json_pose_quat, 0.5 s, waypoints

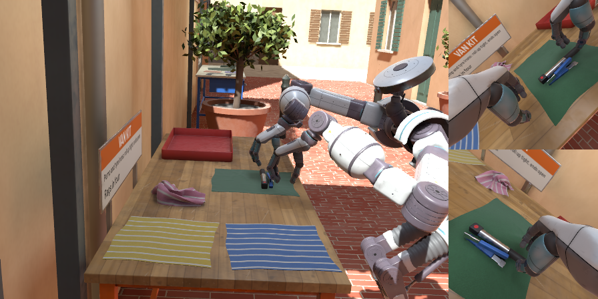R 711 29 918, 1 -1 -100, 100 7 1, 33, tips 22 32 153, 30 85 154, 6 86 154. L 655 285 932, 2 1 -100, -97 24 -2, 35, tips 21 -30 154, 30 -86 154, 6 -86 154. Base. Camera 882 1900 1459, 0 -97 -26, -100 -2 4
{"right": {"position": [0.711, 0.029, 0.918], "rotation": [0.006, 0.683, 0.730, -0.001], "gripper": 0.033, "thumb": [0.022, 0.032, 0.153], "index": [0.030, 0.085, 0.154], "middle": [0.006, 0.086, 0.154]}, "left": {"position": [0.655, 0.285, 0.932], "rotation": [0.009, -0.616, 0.788, -0.003], "gripper": 0.035, "thumb": [0.021, -0.030, 0.154], "index": [0.030, -0.086, 0.154], "middle": [0.006, -0.086, 0.154]}, "base": [0.000, 0.000, 0.000]}

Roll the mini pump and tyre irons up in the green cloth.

{"right": {"position": [0.658, 0.016, 0.915], "rotation": [0.009, 0.634, 0.773, 0.008], "gripper": 0.026, "thumb": [0.022, 0.035, 0.152], "index": [0.030, 0.083, 0.154], "middle": [0.006, 0.085, 0.154]}, "left": {"position": [0.641, 0.232, 0.909], "rotation": [0.004, -0.615, 0.788, 0.002], "gripper": 0.034, "thumb": [0.021, -0.031, 0.153], "index": [0.030, -0.085, 0.154], "middle": [0.006, -0.085, 0.154]}}
